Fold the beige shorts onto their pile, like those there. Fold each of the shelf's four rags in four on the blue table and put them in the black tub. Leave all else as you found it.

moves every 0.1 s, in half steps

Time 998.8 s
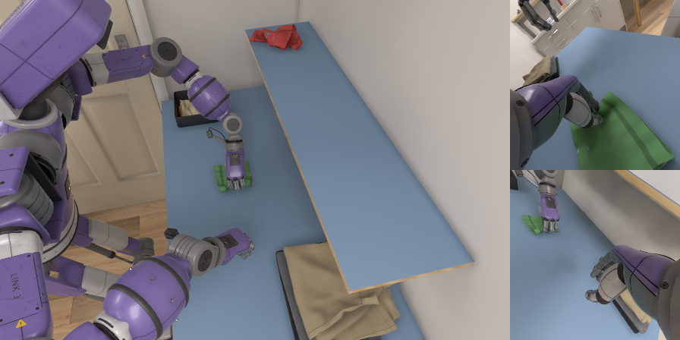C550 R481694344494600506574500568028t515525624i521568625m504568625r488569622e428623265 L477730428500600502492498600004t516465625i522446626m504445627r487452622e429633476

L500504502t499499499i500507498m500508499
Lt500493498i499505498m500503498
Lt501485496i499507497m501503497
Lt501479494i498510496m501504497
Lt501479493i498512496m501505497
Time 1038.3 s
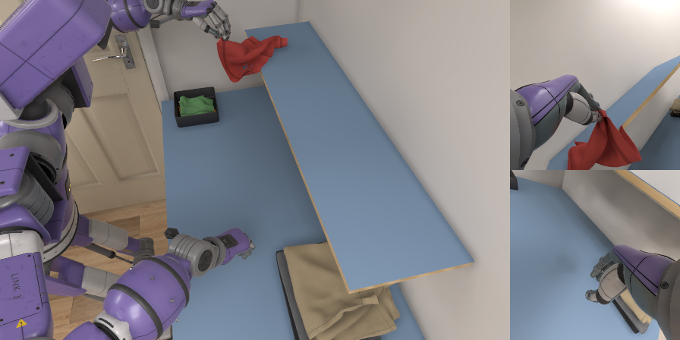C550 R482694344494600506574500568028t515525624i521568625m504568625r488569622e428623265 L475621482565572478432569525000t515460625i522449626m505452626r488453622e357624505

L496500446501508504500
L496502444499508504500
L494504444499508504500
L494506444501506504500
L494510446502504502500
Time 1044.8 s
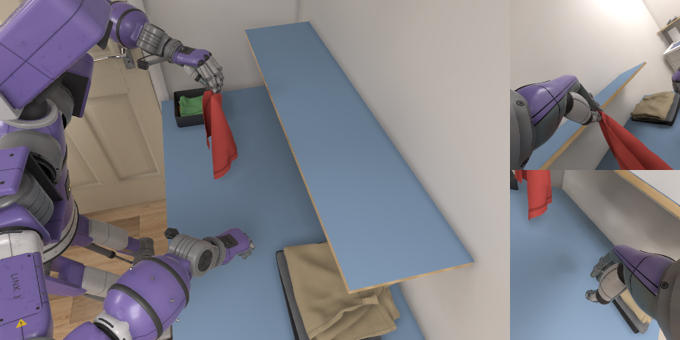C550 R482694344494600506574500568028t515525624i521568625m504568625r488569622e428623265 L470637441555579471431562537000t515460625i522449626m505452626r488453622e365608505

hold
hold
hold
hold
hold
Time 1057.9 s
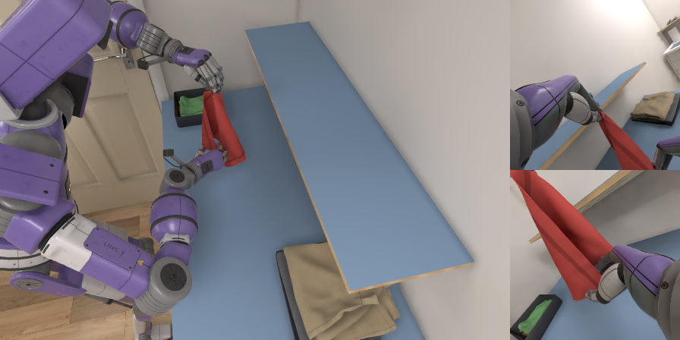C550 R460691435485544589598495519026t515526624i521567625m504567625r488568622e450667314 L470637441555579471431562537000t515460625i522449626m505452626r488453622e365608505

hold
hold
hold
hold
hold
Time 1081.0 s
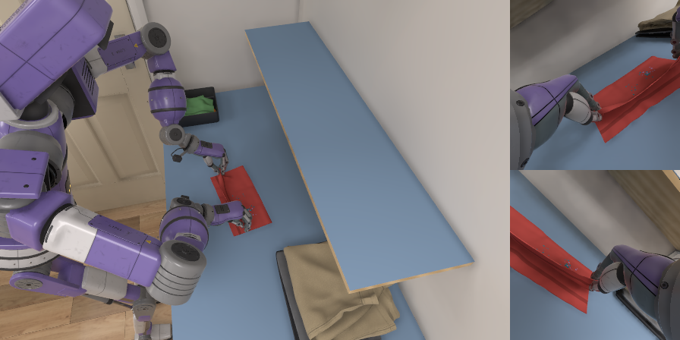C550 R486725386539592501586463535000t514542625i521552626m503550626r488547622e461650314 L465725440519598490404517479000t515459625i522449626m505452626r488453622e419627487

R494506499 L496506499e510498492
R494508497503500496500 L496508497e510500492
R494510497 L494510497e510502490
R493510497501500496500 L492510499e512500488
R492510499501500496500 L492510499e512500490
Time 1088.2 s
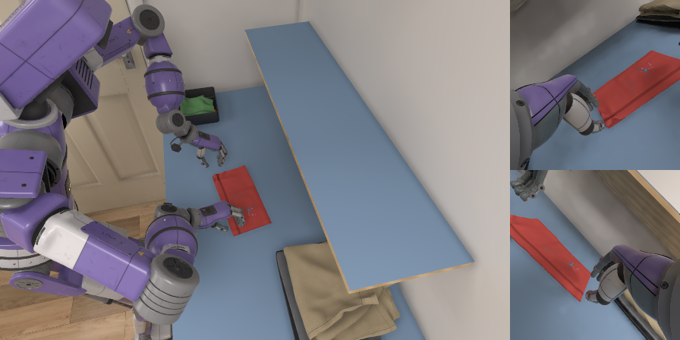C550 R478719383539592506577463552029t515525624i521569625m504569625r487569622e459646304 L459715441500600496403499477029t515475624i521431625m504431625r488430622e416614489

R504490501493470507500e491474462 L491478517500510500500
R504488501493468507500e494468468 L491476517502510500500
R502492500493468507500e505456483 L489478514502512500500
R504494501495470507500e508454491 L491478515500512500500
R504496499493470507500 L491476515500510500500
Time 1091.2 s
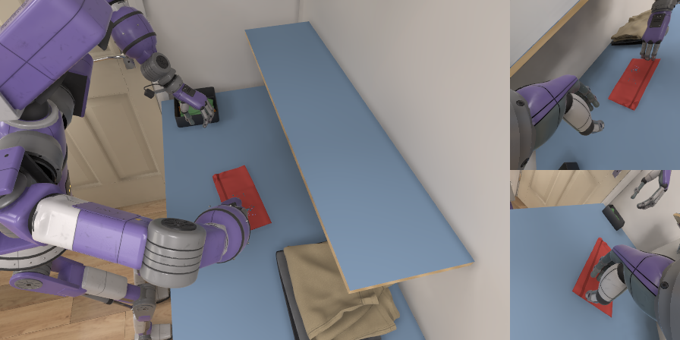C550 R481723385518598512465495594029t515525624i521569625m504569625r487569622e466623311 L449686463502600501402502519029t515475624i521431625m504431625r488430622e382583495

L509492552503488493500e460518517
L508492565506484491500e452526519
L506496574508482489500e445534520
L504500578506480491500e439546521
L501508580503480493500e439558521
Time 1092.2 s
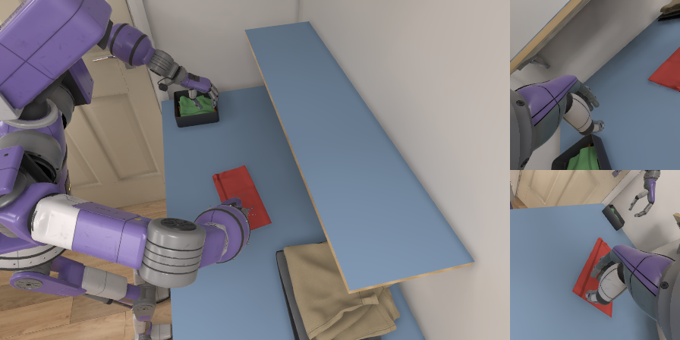C550 R481723385518598512465495594029t515525624i521569625m504569625r487569622e466623311 L451696494511599504401512492029t515475624i521431625m504431625r488430622e357614505

L534570472489508502500e512612500
L547568446487516504500e534610494
L564560416489526504500e561606487
L570550397491534502500e575592481
L577534380494542501500e590574476
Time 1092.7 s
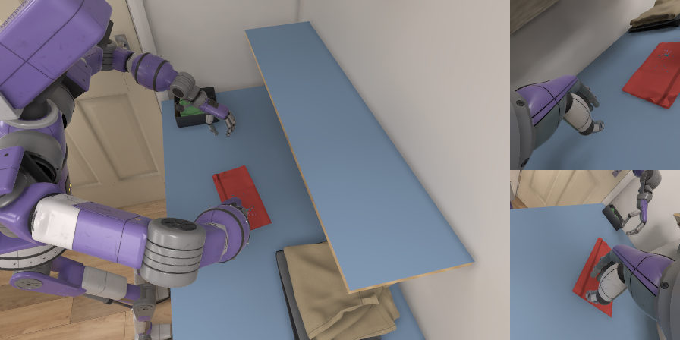C550 R481723385518598511465495594029t515525624i521569625m504569625r487569622e466623311 L467713473507599492401508514029t515475624i521431625m504431625r488430622e368644502

L579518368496550499500e604560468
L579504362501554496500e609540463
L572492363503554493500e611522460
L566482364508556491500e612508456
L554474374510554492500e606494455
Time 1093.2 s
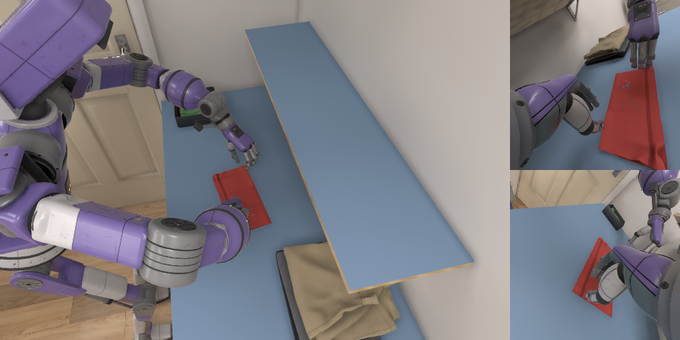C550 R481723385518598511465495594029t515525624i521569625m504569625r487569622e466623311 L486712435506599492421510561029t515475624i521431625m504431625r488430622e398653492

L545470388512552490500e596482455
R500500500 L536470403514548490500e584474455
L528472416516542491500e573470457
L521474429514538490500e562470461
L517478444512530492500e549472466
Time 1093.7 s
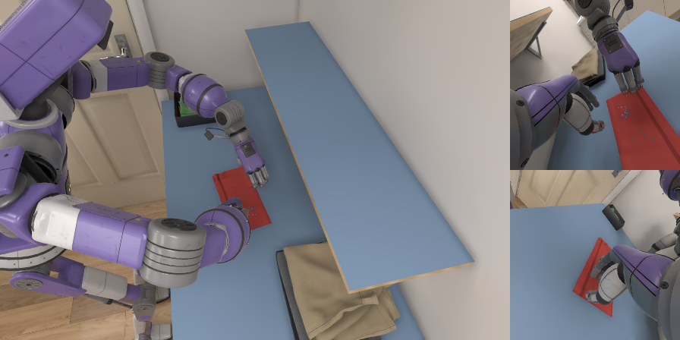C550 R481723385518598511465495594029t515525624i521569625m504569625r487569622e466623311 L495704412513599501453505588029t515475624i521431625m504431625r488430622e421647480

L514480460511524494500e536476472
L509486471509518496500e526482478
L505492483505510497500e514488488
hold
hold
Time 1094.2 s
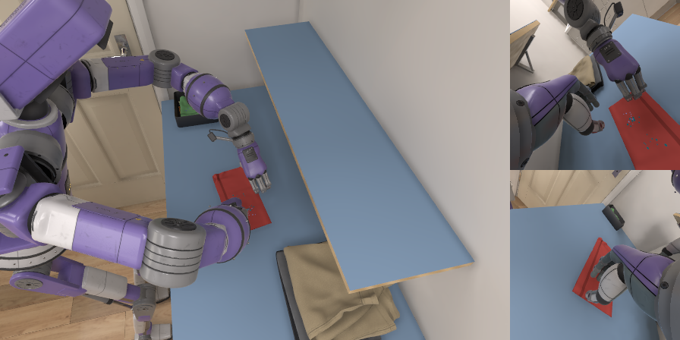C550 R481723385518598511465495594029t515525624i521569625m504569625r487569622e466623311 L497701407517598505464502593029t515475624i521431625m504431625r488430622e427642475

hold
R500502500 L503504493
L507510485
R500504500 L510516479
R500506500 L511520474
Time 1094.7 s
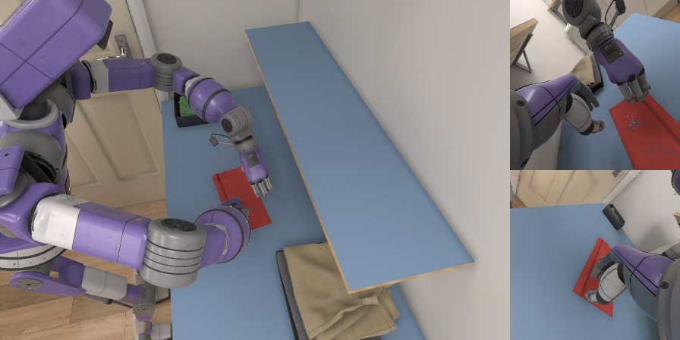C550 R481724385518598511465495594029t515525624i521569625m504569625r487569622e466623311 L499704403517598505464502593029t515475624i521431625m504431625r488430622e429644472

R500506500 L514526470
R500506500 L514530470
R500508500 L513532472
R500508500 L511534476
R502506500 L510538479
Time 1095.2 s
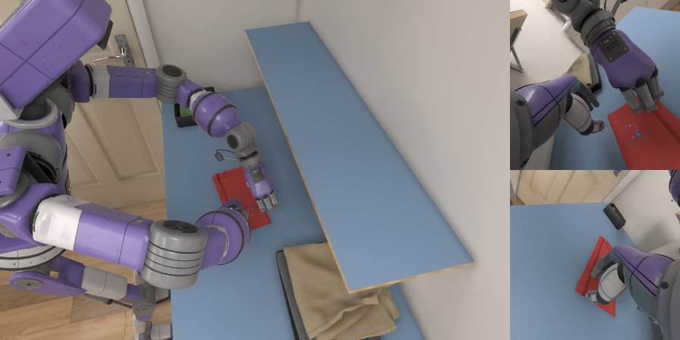C550 R481726385518598511466495594029t515525624i521569625m504569625r487569622e466625312 L502713396516599505464502593029t515475624i521431625m504431625r488430622e432648463

R500506500 L509540483
R500508500 L504542489
R500508500 L501542494
R500508500 L502542498e501516484
R500506500 L502538498
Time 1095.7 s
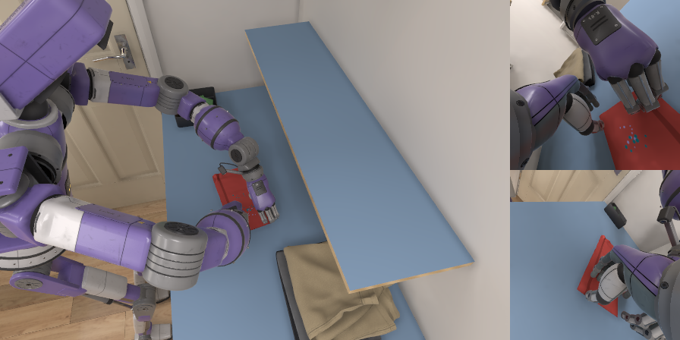C550 R481728385518598511465495594029t515525624i521569625m504569625r487569622e466627312 L503724393517599505464502593029t515475624i521431625m504431625r488430622e433654457

R500504500 L500530500
R500504500 L500522500
L500512500
hold
hold
R500506500 L500506502
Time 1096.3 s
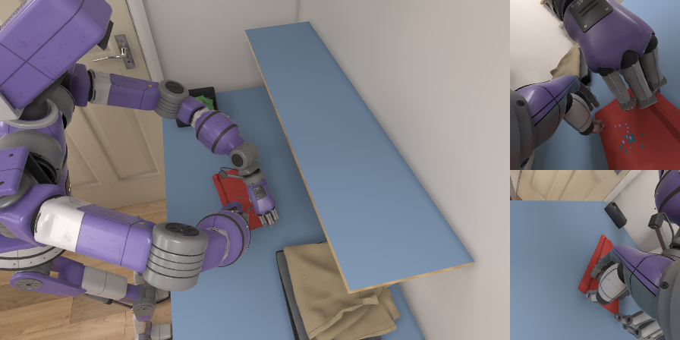C550 R481728385518598512465495594029t515525624i521569625m504569625r487569622e466627312 L503728393517598505464502593029t515475624i521431625m504431625r488430622e432657455

R500512502 L497512504
R497516504 L497516504
R500514502 L499514504
R500508500 L500508500
R500508500 L500506500
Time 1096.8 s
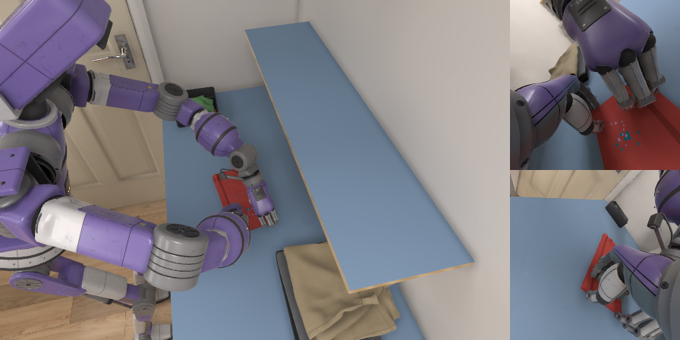C550 R481731386518598511466495594029t514525624i521569625m504569625r487569622e466630313 L503731394517598504464502593029t515475624i521431625m504431625r488430622e432658454

hold
Rt501500500 Lt500501501
Lt501493500i500508500m500505500r500502500
Lt502484500
Lt501484500
Rt502500501i500501500 Lt502483499
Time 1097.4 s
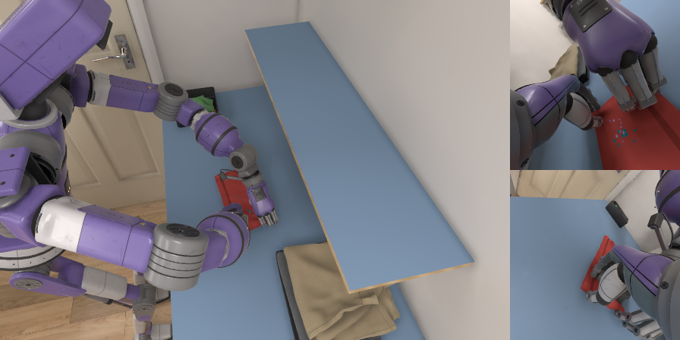C550 R481731386518598511466496594029t514524624i521569625m504569625r487569622e466630313 L503731394517598504464502593013t515465625i521438625m504435625r488432622e432658454

Lt502487498
Rt502500501 Lt502492497
Lt500503499i500503500
Lt498513499i500504500
Lt499509500
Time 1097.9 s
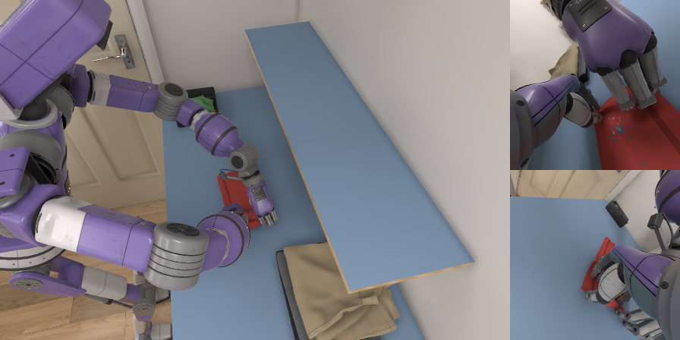C550 R481731386518598511466496594029t515525625i521570625m504569625r487569622e466629313 L503731393517598504464502593010t516463624i521440625m504435625r488432622e432658454

Lt500503500
hold
Rt502499500 Lt501499501
hold
Rt502500500i500492500m500496500r500498500
Rt503512500i500492501
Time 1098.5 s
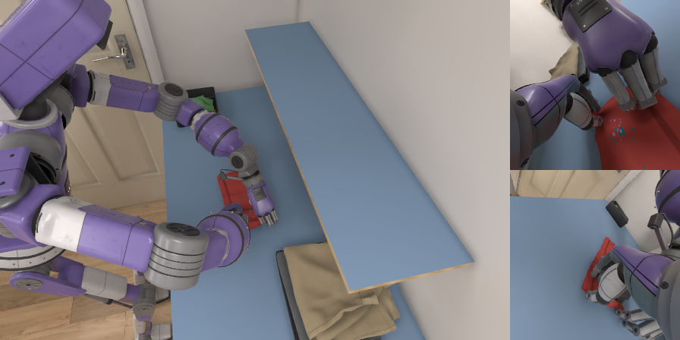C550 R481731386518598511466496594029t515524624i521568625m504568625r487569622e466629313 L503731393517598504464503593013t516466625i521441626m504435625r488432622e432658454

Rt503514500i500492500r500499500 Lt500499500
Ri500495500
Lt500499499
hold
hold
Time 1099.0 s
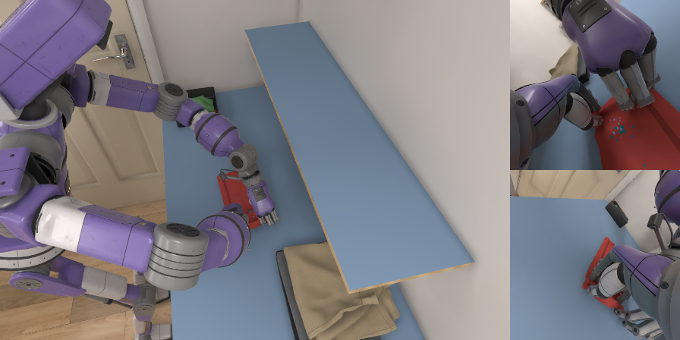C550 R481730386518598511465495594012t516535625i521560626m504565625r487568622e466629313 L503731393517598504464503593012t516465624i521441626m504435625r488432622e432658454

Lt500501500
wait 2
Lt503484496
Lt503482495i500514494
Li499516494
Li499515494
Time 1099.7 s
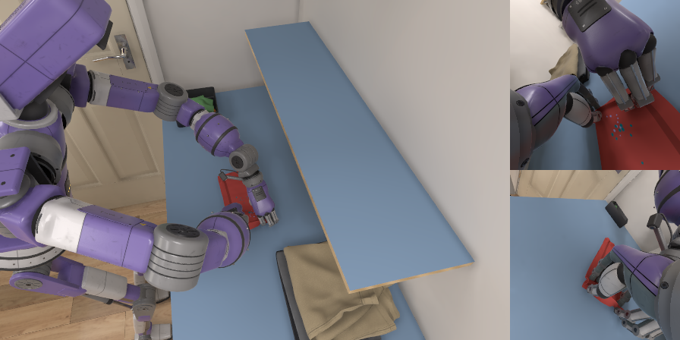C550 R481730386518598512466495594012t516536625i521560626m504565625r487568622e466630313 L503731393517598504464503593003t518457622i521442625m504435625r488432622e432658454

hold
hold
Li499515494
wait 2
Ri500486495
Rt505520493
Rt505523492i499487495
Ri499492496
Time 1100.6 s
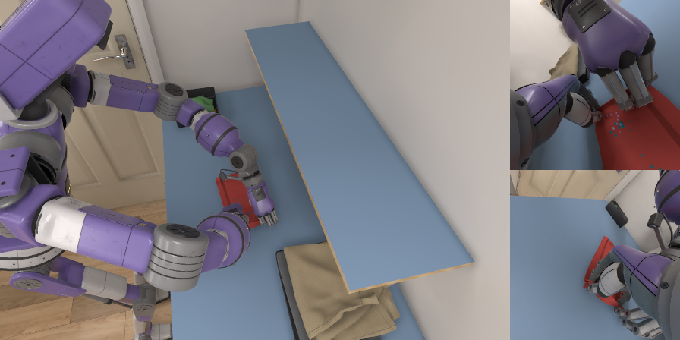C550 R481731385518598511466495594005t516540624i521554624m504565625r487568622e466630313 L503731393517598504464502593003t518457622i521442625m504435625r488432622e432658454

Ri499491495
Rt505519492
Ri499489494
Ri499488494
hold
Ri498487493
hold
Ri498486493
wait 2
R498502502 L499502504
R498496502 L499496504
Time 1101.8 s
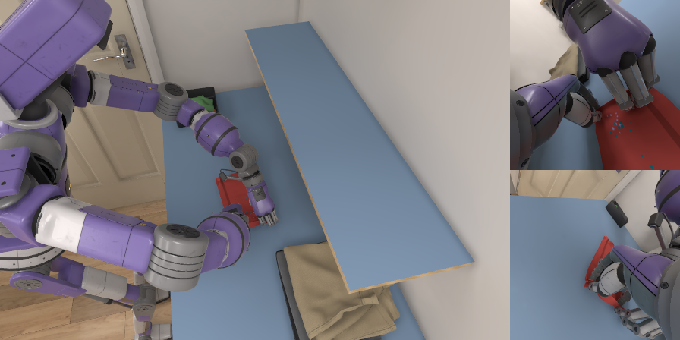C550 R481731386518598511466495594003t516542623i521556623m504565625r487568622e466630313 L503731394517598504464502593003t518457622i521442625m504435625r488432622e432658455

R498490502 L501490504
R500484500t505518492 L502484502
R500482500 L500482500
R498482502 L500482502
R497484504 L499484504
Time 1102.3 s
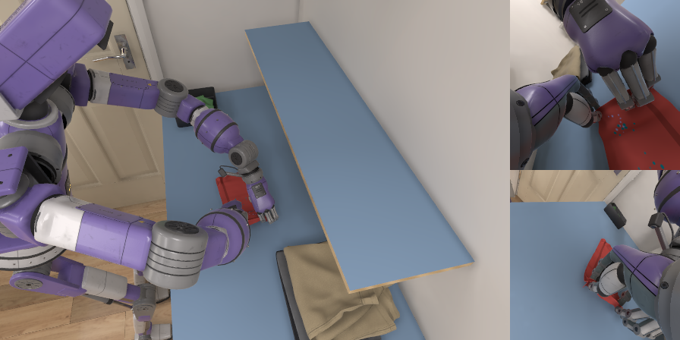C550 R481727386518598511466495594003t516542623i521556623m504565625r487568622e466626312 L503727394517598505464502593003t518457622i521442625m504435625r488432622e432656457

R499486504 L499486506
R499490504 L499488504
R500492502 L500492502
hold
hold
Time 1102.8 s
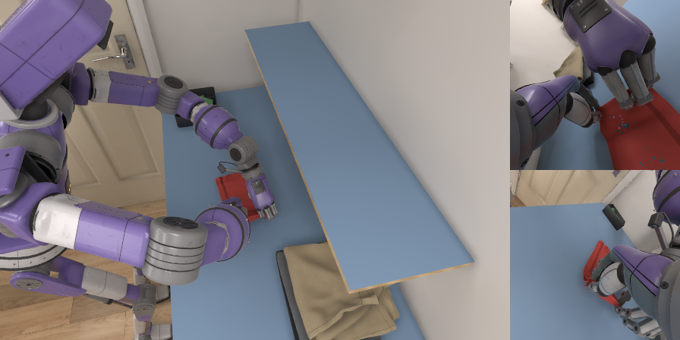C550 R481724387518598512466495594003t516542623i521556623m504565625r487568622e466624313 L502724395517598505464502593003t518457622i521442625m504435625r488432622e432655459

hold
R498494502 L500494500500502500500
R497488504 L500488502498502500500
R499482508498502500500 L499480506
R498476512496502499500 L496476509496502499500
R495472513496502497500 L495472513496504499500e496484522
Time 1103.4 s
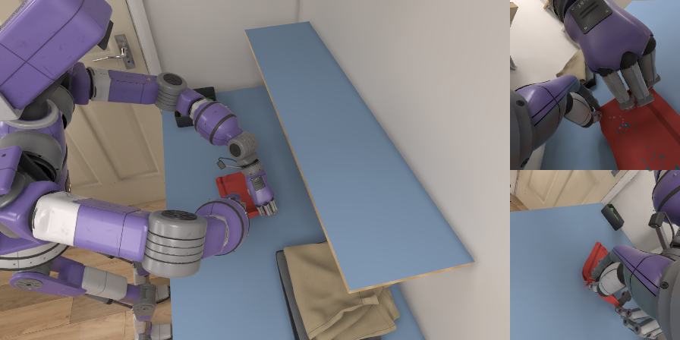C550 R480720388518598510466497594003t516542623i521556623m504565625r487568622e467619315 L502720396517598503465504594003t518457622i521442625m504435625r488432622e431653461

R495474513496502497500 L495472515496504499500
R495474517496502499500i499485493 L497472516496502497500
R494474519496500499500 L494476519494502497500
R494476523494500499500 L494476521494502499500
R492478523494500499500 L491480525494502499500
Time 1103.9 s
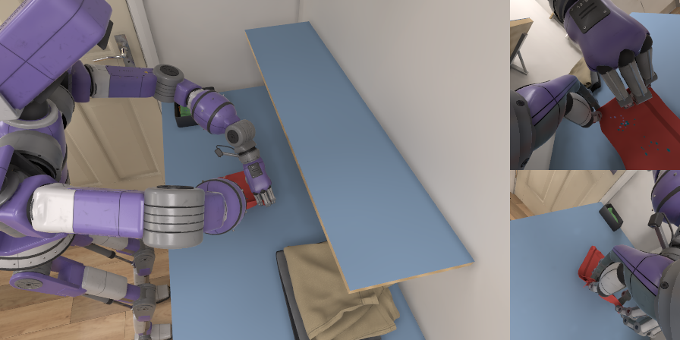C550 R479713393520598506468501595003t515542623i520556623m504565625r487568622e467609322 L501712401519598498468508594003t518457622i521442625m504435625r488432622e428650468

R492480523494500499500 L491480527494500499500
R491482525494500499500 L491484529496500499500
R491484529496500497500 L491488529496500499500
R490486531496500497500e498482534 L490490531494500499500e489500516
R490490531494500499500e497486536 L490494531494500499500e479498525
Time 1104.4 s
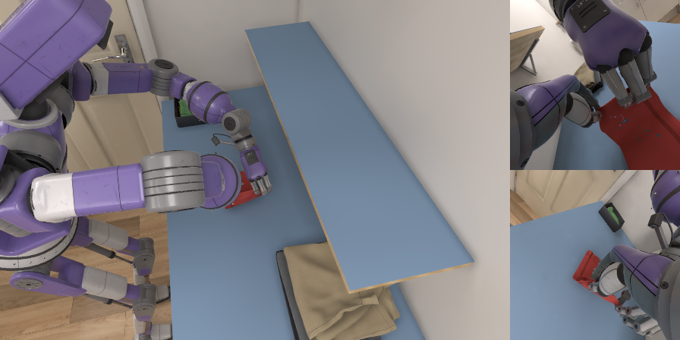C550 R476708400522598501468506594003t515542623i520556623m504565625r487568622e467602332 L498708409520598493468513594003t518457622i521442625m504435625r488432622e423650475

R490494531492500499500e496488542 L490496533494500497500e489500516
R490498533493500497500e495488546 L487500534494500499500e475506524
R492496533494500497500e493488548 L490496533494500497500
R488500530492500499500e493488550 L488504532494500499500
R490498531493500497500e491488549 L492498531494500499500
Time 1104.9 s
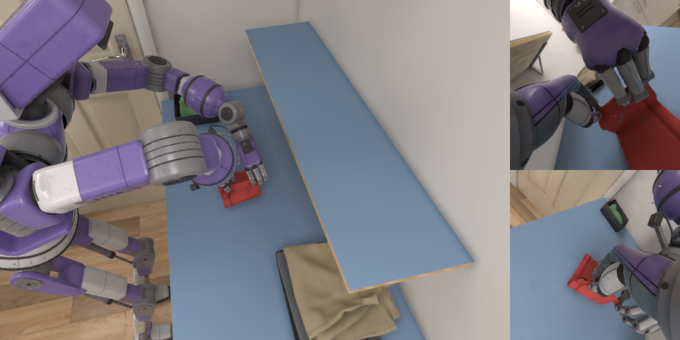C550 R474707408524597495467513594003t515542623i520556623m504565625r487568622e465599344 L496707417523597488468519593003t518457622i521442625m504435625r488432622e417651482

R488504532493500497500e491494549 L488504532494500499500
R490504531493502497500e489496547 L490504533494500497500
R489512528492502499500e491504547 L490514533494500499500
R491516529494500499500e490510541 L491516529494500499500e489508504
R493520527494500499500e491514539 L493520527496500499500e481512503
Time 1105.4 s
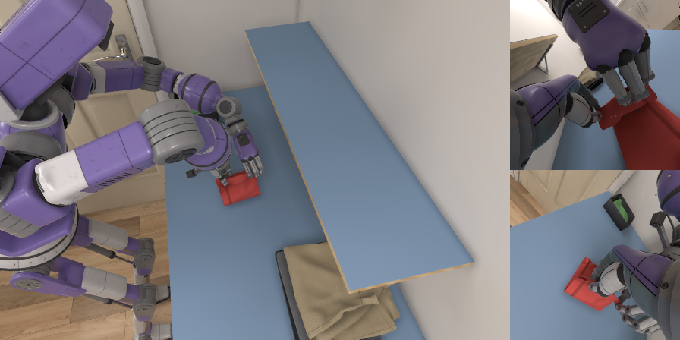C550 R471710416526596488468520593003t515542623i520556623m504565625r487568622e463599357 L493710426524596483469524592003t518457622i521442625m504435625r488432622e411653485

R494520523494500497500e491516535 L494522523496500497500e482516501
R490524522494500497500e494522529 L492524523494500499500
R491522525494500497500 L491520525494500499500
R494522523494500499500e498530522 L492524523496500497500
R494522521494500497500e499530516 L494526523496500497500
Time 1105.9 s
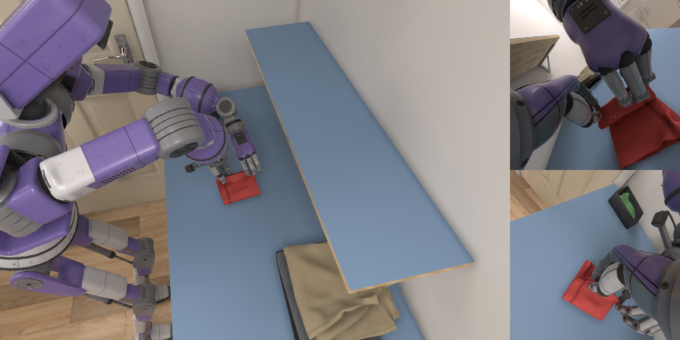C550 R469716423528594482469527591003t515542623i520556623m504565625r487568622e461605364 L491715432526594479469529591003t518457622i521442625m504435625r488432622e406657485

R495524517494500497500e499532514 L494526519496500499500
R495522515e497526516 L495522515496500499500
R495518513496500499500e498522510 L496520511
R496514509e502522502 L498514510498498500500
hold
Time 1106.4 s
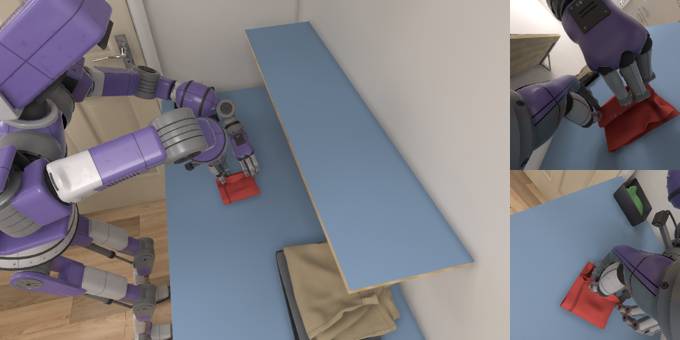C550 R468721427529593478469531590003t515542623i520556623m504565625r487568622e461613367 L489721436526593476469532590003t518457622i521442625m504435625r488432622e404661484

L500502502
hold
hold
R500496498 L500496498
R501492496e507500485 L501492494
R503486493502500500500e510498478 L503488493
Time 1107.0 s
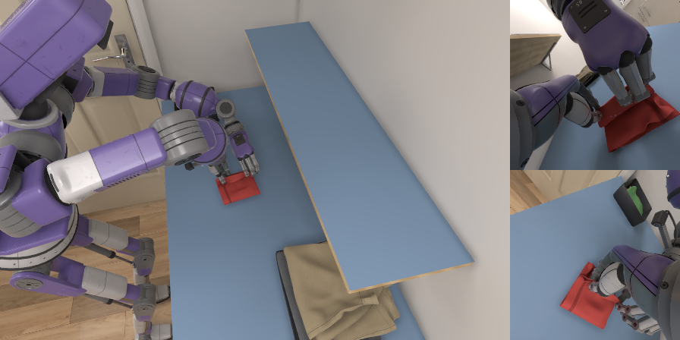C550 R468720426529593478469531590003t515542623i520556623m504565625r487568622e462613366 L489721436527593476469532589003t518457622i521442625m504435625r488432622e404661485

R504484489504500501500e511496474 L504484491502502500500
R504482489504500501500e509492471 L505482487504502501500
R503484486504500503500e510494469 L505482485
R505486483504500503500e513498466 L505484483502500500500
R506488481504500501500e513500464 L506488481504500501500
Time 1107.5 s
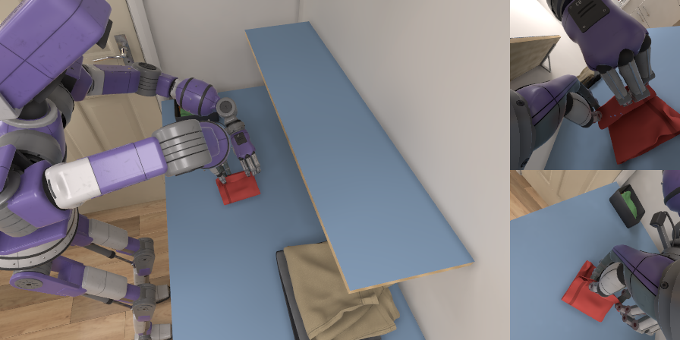C550 R469716423528594482469527591003t515542623i520556623m504565625r487568622e465612358 L490716432526594478469530590003t518457622i521442625m504435625r488432622e406658485

R506488481504500501500e511500463 L508488481
R508490481504500503500e509502463 L508490479504500501500
R506496479504500503500e509506465 L506494479
R506496481e508508467 L506496479502500502500
R505498485502500500500e507512473 L505498483502500502500
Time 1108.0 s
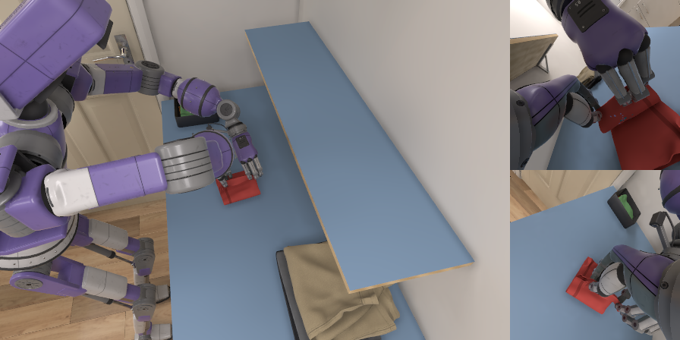C550 R471714418527595485469523592003t515542623i520556623m504565625r487568622e467613348 L492714427525595481469527591003t518457622i521442625m504435625r488432622e409656484

R504500489e504510476 L504498489502500500500
R501500494
L500500498
hold
hold
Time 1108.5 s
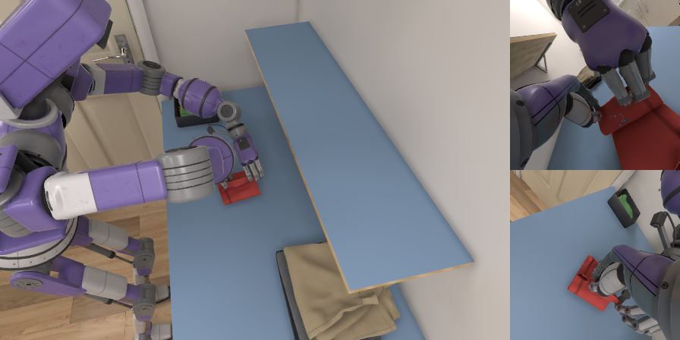C550 R471714416527595485469523592003t515542623i520556623m504565625r487568622e468614345 L493714425525595481469526591003t518457622i521442625m504435625r488432622e410656483

R501496496502500500500 L501496494
R504492491504500501500e505506474 L504494491502500500500
R505490483506500501500e505510460 L505490485504500501500
R506488479506500503500e504510456 L506488479506500501500
R508486477506500503500e503512452 L509484475506500501500
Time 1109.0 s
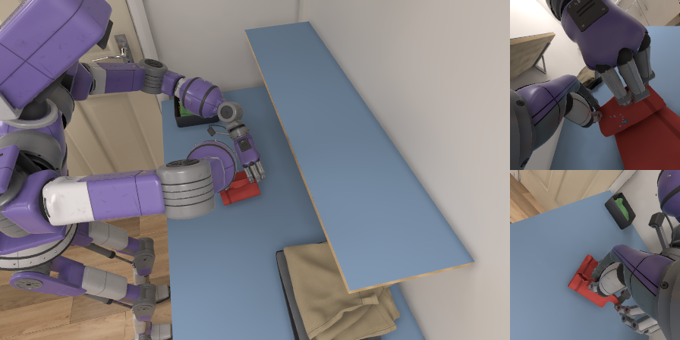C550 R472711413526596489468519593003t515542623i520556623m504565625r487568622e469615338 L494712421524596485469523592003t518457622i521442625m504435625r488432622e412654483

R509490475506500503500e502522445 L509490473506500503500
R509492471507500503500e499526441 L511490472506500503500
R509496471507500503500e496526444 L509494471506500501500
R509498471508500501500e495518452 L509498471504500501500
R507500471506500501500 L509500471504500503500
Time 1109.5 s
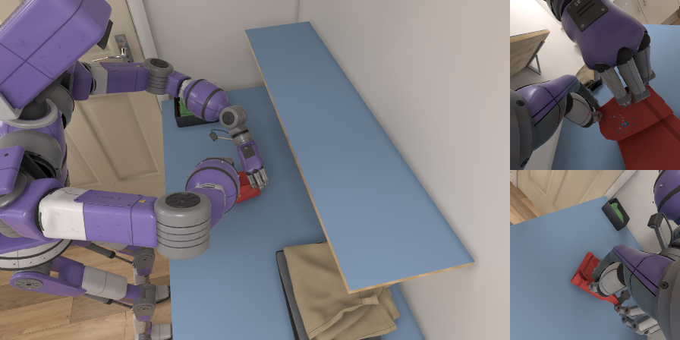C550 R475710405523597496468512594003t515542623i520556623m504565625r487568622e468621323 L497710414522597489468518593003t518457622i521442625m504435625r488432622e418652479

R509500473506500501500 L509498473506498501500
R509502475506500503500 L507500475506500501500
R506500481504500503500 L508500479
R505500487504500501500 L505500485502500500500
R501500494502500500500
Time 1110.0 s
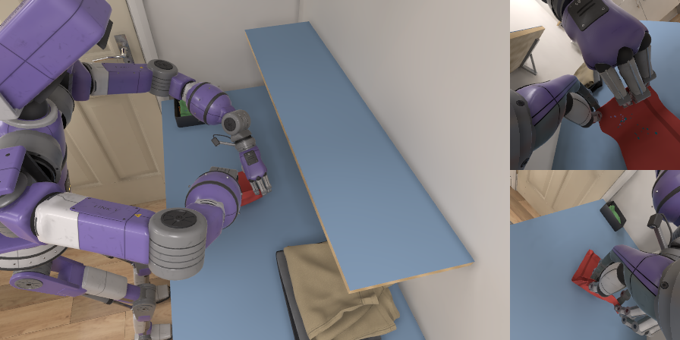C550 R477710400522598500468507594003t515542623i520556623m504565625r487568622e467623315 L498710408521597493468514594003t518457622i521442625m504435625r488432622e423651475

R500500498 L500500498
hold
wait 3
R500504502 L500504502
R499508506498500500500 L499510504498500500500
R495508513496500499500 L499514508496500499500
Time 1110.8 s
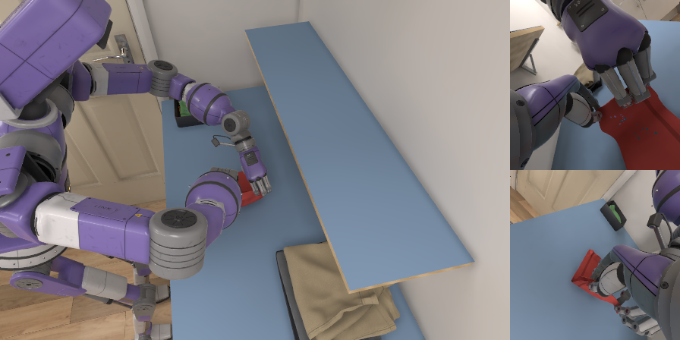C550 R476711400522598500468508594003t515542623i520556623m504565625r487568622e467623316 L498711408521597492468514594003t518457622i521442625m504435625r488432622e423651475

R492506519496500497500 L495512513496500499500
R492504523494500497500 L494506519496500499500
R491500525493500497500 L491502525494500499500
R493498527493500497500 L491500527494500497500
R491500527494500499500 L491500527494500497500
